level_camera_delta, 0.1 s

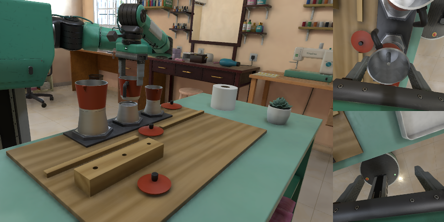R -521 70 498, 0 100 -1, -74 0 -67, 110. L -114 157 814, 0 100 0, -75 0 67, 81. Base. Camera 337, 2 31 95, 100 -6 0

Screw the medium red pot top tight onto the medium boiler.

R500500500 L488506505501478500491 B500500500
